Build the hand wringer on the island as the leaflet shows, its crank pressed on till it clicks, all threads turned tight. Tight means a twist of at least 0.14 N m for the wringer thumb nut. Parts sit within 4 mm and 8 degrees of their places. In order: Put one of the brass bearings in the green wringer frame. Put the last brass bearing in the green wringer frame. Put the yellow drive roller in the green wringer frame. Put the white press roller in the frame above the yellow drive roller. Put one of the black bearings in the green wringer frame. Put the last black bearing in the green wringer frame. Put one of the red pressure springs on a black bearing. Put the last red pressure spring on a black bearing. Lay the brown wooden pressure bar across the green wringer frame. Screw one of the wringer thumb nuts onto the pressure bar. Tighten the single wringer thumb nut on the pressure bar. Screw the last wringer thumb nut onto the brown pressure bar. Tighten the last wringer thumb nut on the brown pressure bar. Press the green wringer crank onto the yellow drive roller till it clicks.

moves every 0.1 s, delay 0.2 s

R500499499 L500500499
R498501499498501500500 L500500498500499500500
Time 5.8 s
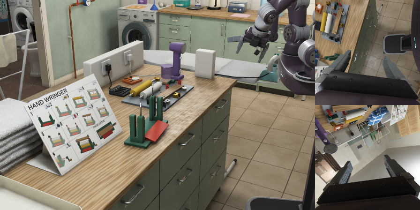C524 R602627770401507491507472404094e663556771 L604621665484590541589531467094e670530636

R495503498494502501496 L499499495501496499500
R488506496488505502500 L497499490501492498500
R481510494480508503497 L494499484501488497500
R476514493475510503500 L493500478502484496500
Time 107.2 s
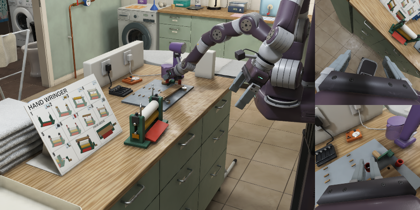C524 R513685777450555566580501560019e580603709 L564619536453587514499484599094e619530577

R496482446500493500500
R496484441500491500500
R496485439499491500500
R496485439499491500500
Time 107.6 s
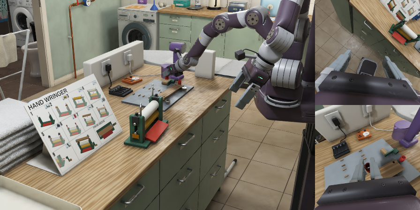C524 R512675760444555562575501566019e581589701 L564619536453587514499484599094e619530577

R496485439500491500500
R496485439500491500500
R496484439500491500500
R496484438499490500500
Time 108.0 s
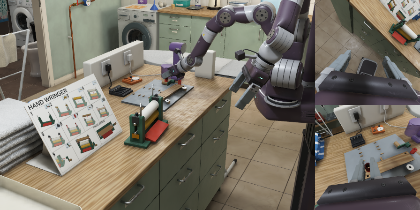C524 R510669733437555554566501576019e582580688 L564619536453587514499484599094e619530577

R495485439499490500500
R496485439500491500500
R496485439500491500500
R496485439500490500500
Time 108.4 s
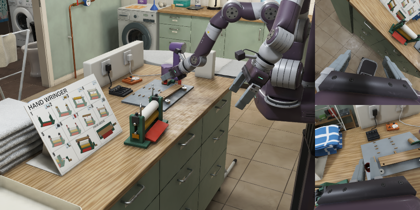C524 R508662707430555545555501584019e585572675 L564619535453587514499484599094e619530577

R495486441499491500500
R493488445499492500500
R488496459500493500500
R483502474500494501500
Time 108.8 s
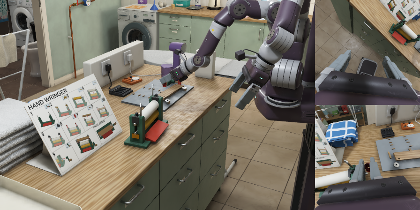C524 R506656681425555536544501590019e587567663 L564619535453587514499484599094e619530577

R485506489
R489506499
hold
R500500501
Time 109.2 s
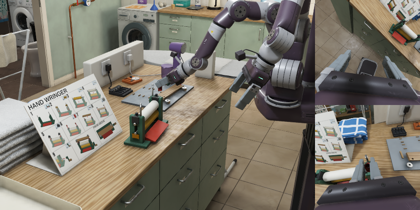C524 R500657668422555530537501593019e584569657 L564619535453587514499484599094e619530577

hold
hold
hold
hold
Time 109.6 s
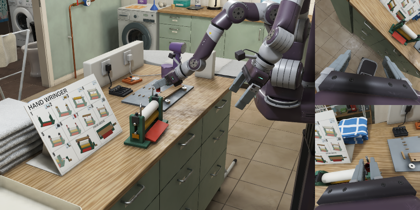C524 R499658669422555530536502593019e583570658 L564619535453587514499484599094e619530577

hold
R498501501
R496503502500500499500
R495506502
R496507502
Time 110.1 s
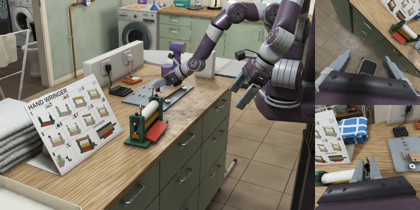C524 R498658669422555530536501593019e583570658 L564619535453587514499484599094e619530577

R498507501
R501508501
R501507500
R501507500
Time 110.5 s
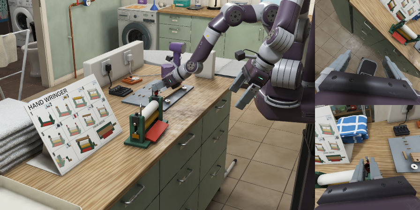C524 R496662669423556530536501593019e581573658 L564619535453587514499484599094e619530577

hold
hold
R502500501
hold
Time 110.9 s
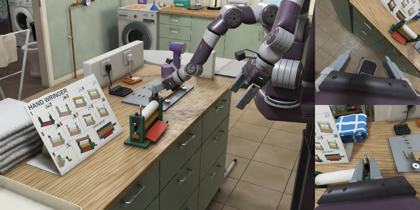C524 R496664669422556530536501593019e580575658 L564619535453587514499484599094e619530577

hold
R501500501500500500515
hold
hold
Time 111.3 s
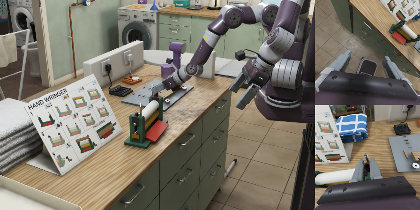C524 R496664669422556530536501593019e580575658 L564619535453587514499484599094e619530577

hold
hold
hold
hold
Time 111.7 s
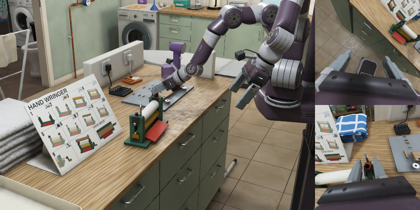C524 R496665669422556530536501593034e580575658 L564619535453587514499484599094e619530577

hold
hold
hold
R505496499
R510492497500501500500
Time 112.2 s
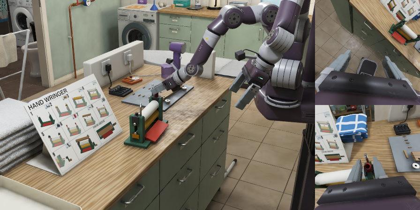C524 R496665669422556530536501593034e580575658 L564619535453587514499484599094e619530577

R517488500500502500500
R522486506500503500500
R522492522500507500500
R520499538500510499500
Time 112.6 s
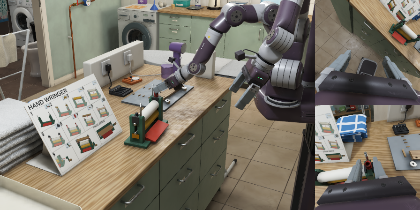C524 R500662669423556531537501593034e582572657 L564619535453587514499484599094e619530577

R516506551500512499500
R514510559500514500503
R514511562500515500500
R514511563500515500500
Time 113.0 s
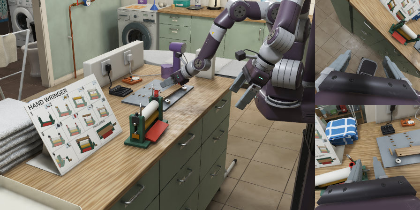C524 R508661683428556540549501587034e585569662 L564619535453587514499484599094e619530577

R515512562500515500500
R515511562501515499500
R516511562501516499500
R515511561500516500500
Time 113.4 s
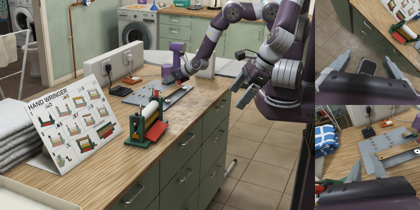C524 R514666709438557554566502575037e583573673 L564619535453587514499484599094e619530577

R515511561500515500500
R516511561501515500503
R516511561501515500500
R516511560500515500500
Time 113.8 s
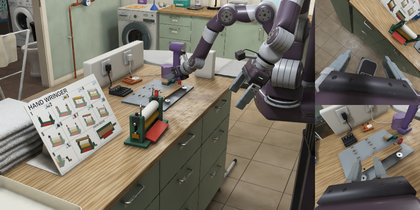C524 R520671735451557566581501559037e581579685 L564619535453587514499484599094e619530577

R516511560500515500500
R516511560501515499500
R516511560501515499500
R516510559500515500500
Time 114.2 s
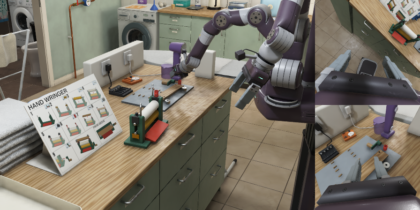C524 R526676761467557575592501540040e580587698 L564619536453587514499484599094e619530577

R515509554500513500500
R514508547501512500500
R511506534501509500500
R507503521501505500500
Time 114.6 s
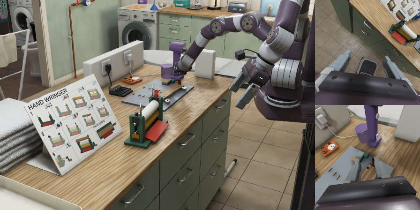C524 R532681787484558580598500520040e579597711 L564619536453587514499484599094e619530577

R503500509
hold
hold
hold
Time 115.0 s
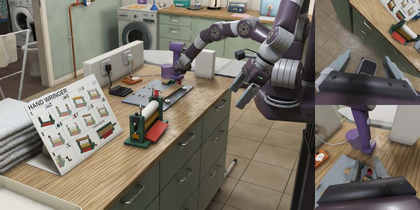C524 R535683797491557582599500511040e579604716 L564619536453587514499484599094e619530577

R501499500
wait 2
R501502499
R501507500500501501500
R500515500
R500522500
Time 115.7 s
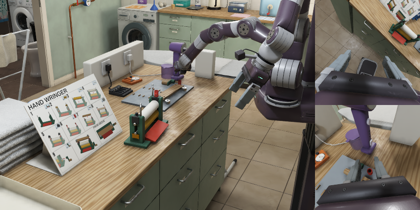C524 R535684797491557582599500511040e579605716 L564619536453587514499484599094e619530577

R500526500
R500525499
R500519499
R501512499
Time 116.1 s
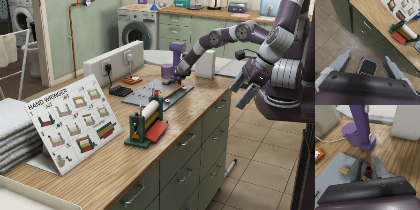C524 R534693798492557582600500510040e578614716 L564619536453587514499484599094e619530577

R501505499
hold
hold
R501498499500500500460
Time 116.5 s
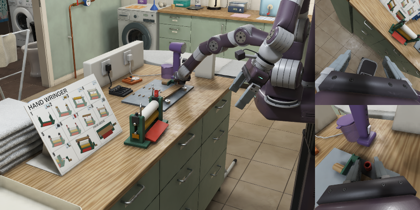C524 R534699798492557582600500510040e578620716 L564619536453587514499484599094e619530577

hold
hold
hold
hold
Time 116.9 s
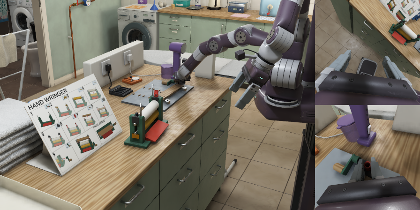C524 R534699797492557582600500510020e578620716 L564619536453587514499484599094e619530577

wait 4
R500498499
hold
hold
hold
R501493499
R501486499
R502476499
R501467498500500500500
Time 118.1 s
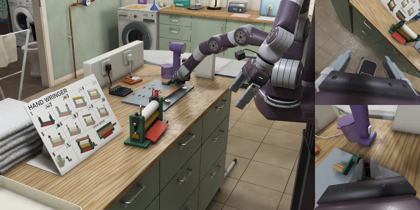C524 R534698797492557582599501510020e578619716 L564619536453587514499484599094e619530577

R499464491500499500500
R495466482500497500500
R490472468500494500500
R486478454500492500500
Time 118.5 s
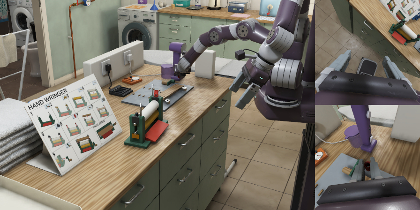C524 R534686796490557582599501511020e578607715 L564619536453587514499484599094e619530577

R483482446500491500500
R482483442500491500500
R481483441500490499500
R481483440500490499500
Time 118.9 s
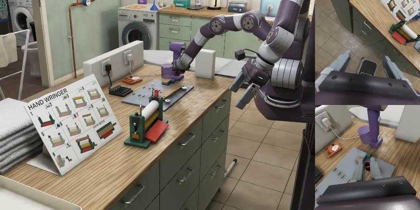C524 R528676778481556580597501522020e577593705 L564619536453587514499484599094e619530577

R481483440499490500500
R481484441499489500500
R481484441500489500500
R481483440500490500500
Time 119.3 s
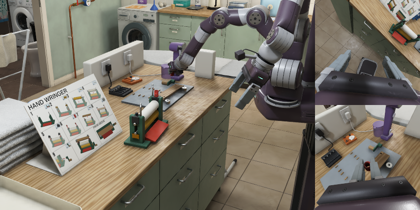C524 R519669753469556577593501537020e576582691 L564619536453587514499484599094e619530577

R481483440500490500500
R481483440500489500500
R481484441500489500500
R481483441499489500500
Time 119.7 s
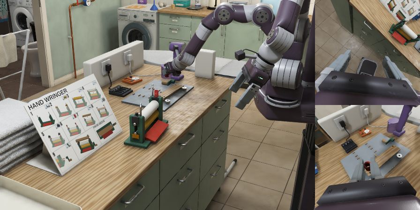C524 R511662727458556571586501551020e577575677 L564619535453587514499484599094e619530577

R481483440499489500500
R481483440500489500500
R481484440500489500500
R481484440500489500500
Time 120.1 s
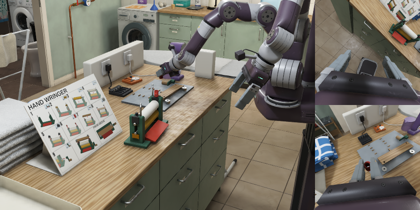C524 R502655701447556563577501564020e578570665 L564619535453587514499484599094e619530577

R482486440500489500500
R481489439500489500500
R481494438500489500500
R481497438499489501500
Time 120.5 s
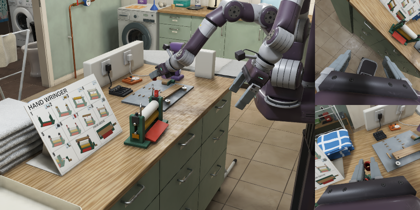C524 R494648675438556555566500575020e578568654 L564619535453587514499484599094e619530577

R481499438499489501500
R481499437500489500500
R482499438500489500500
R483501440499489501500
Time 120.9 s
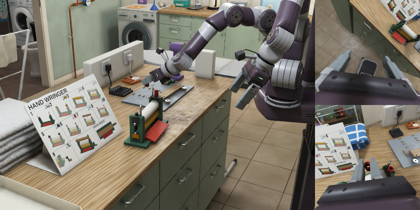C524 R485647649430556545554500584020e576572643 L564619535453587514499484599094e619530577

R485507447499490501500
R488514458500492501500
R492521474500494501500
R496525487
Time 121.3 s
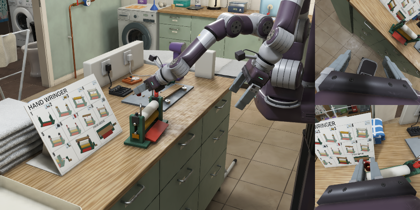C524 R477648623425556534541500591020e573580632 L564619535453587514499484599094e619530577

R500522495
R502515499
R502508501
hold
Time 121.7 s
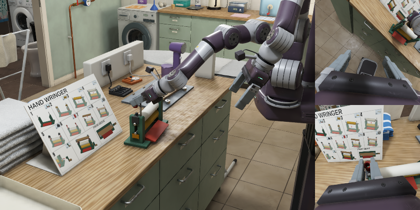C524 R475658616423555531537500593020e571590628 L564619535453587514499484599094e619530578

hold
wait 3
R501499502
hold
hold
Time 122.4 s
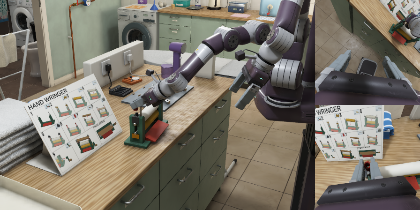C524 R475660616422555530537500593020e571592628 L564619535453587514499484599094e619530577

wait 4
R503501500499500498500
R504504499498500497500
R504506499498500497500
R503507500
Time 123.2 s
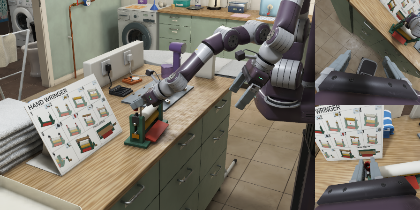C524 R475661616423557530537501593020e571592628 L564619535453587514499484599094e619530577

R502507501
R501507501
R501507501
R501505500
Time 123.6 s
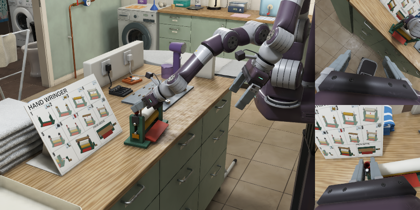C524 R476664615425559529537501593020e570593628 L564619535453587514499484599094e619530577

R502503500
hold
hold
hold
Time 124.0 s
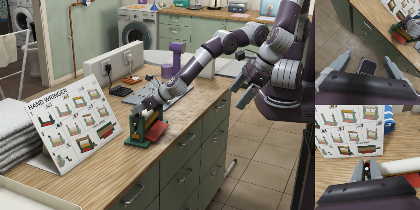C524 R476666615424559529537501593020e570595628 L564619535453587514499484599094e619530577

R501500502500500499515
hold
hold
hold
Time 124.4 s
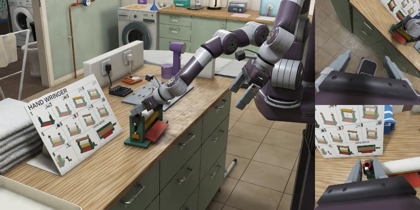C524 R476667615425560529537501593035e570595628 L564619535453587514499484599094e619530577

hold
hold
hold
hold
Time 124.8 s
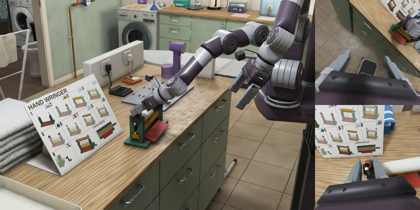C524 R476667615425560529537501593035e570595628 L564619535453587514499484599094e619530577

hold
hold
hold
hold
hold
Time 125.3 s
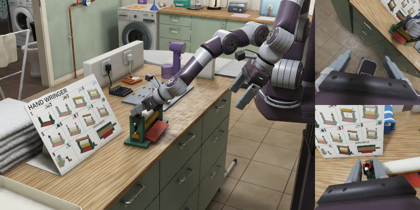C524 R476667615425560529537501593035e570595628 L564619535453587514499484599094e619530577

hold
hold
hold
hold
